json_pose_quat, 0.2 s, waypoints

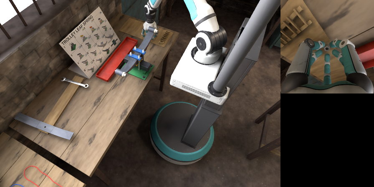R 520 -285 884, 0 0 -100, 100 5 0, 31, tips 0 -24 147, 23 -7 146, 14 19 146, -14 19 146, -23 -7 146. Base. Camera 30 793 1923, 25 -47 -85, -88 -47 0
{"arm": {"position": [0.520, -0.285, 0.884], "rotation": [0.000, 0.690, 0.724, 0.001], "gripper": 0.031, "thumb": [0.000, -0.024, 0.147], "index": [0.023, -0.007, 0.146], "middle": [0.014, 0.019, 0.146], "ring": [-0.014, 0.019, 0.146], "little": [-0.023, -0.007, 0.146]}, "base": [0.000, 0.000, 0.000]}

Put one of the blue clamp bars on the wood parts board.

{"arm": {"position": [0.506, -0.299, 0.902], "gripper": 0.032, "thumb": [0.000, -0.025, 0.147]}}
